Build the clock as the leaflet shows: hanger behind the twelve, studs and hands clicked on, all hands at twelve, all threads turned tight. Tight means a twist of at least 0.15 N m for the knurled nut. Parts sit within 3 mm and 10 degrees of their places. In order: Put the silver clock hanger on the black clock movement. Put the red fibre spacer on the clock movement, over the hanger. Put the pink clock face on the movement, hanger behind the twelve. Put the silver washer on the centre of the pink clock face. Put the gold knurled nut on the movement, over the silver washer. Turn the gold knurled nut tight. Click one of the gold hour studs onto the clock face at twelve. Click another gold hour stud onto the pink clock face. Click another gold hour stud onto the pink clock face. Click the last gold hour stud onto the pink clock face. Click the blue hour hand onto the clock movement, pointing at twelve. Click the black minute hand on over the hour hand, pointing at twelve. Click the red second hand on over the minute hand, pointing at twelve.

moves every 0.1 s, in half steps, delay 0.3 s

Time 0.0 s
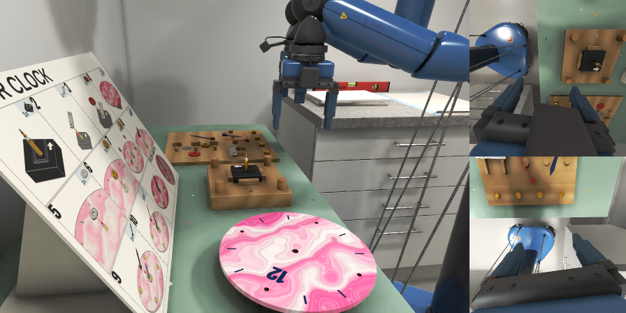C521 R541547485497600497470502595094e619513493 L535547412500600500400500505094e609510392

hold
B503503500
B510510500
B518518500
B524524500
B526526500
B523523500
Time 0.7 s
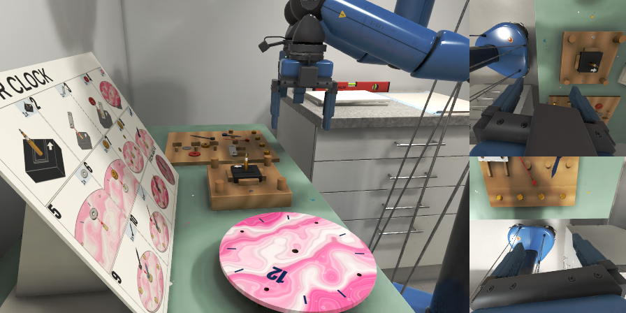C521 R539547484496600496470503595094e617513491 L534547410499600500400499505094e608510390

B515515500
hold
hold
hold
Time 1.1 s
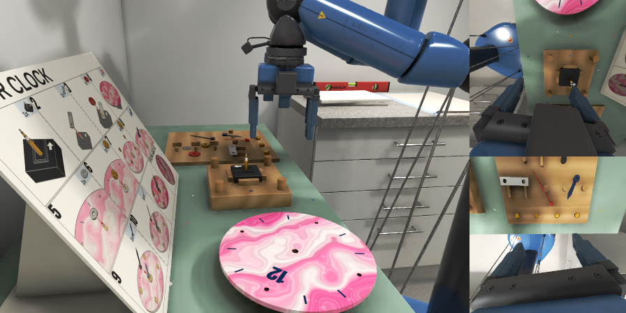C521 R527548470497600497470502595094e607513480 L522548397500600501400500505094e598510379

hold
hold
hold
hold
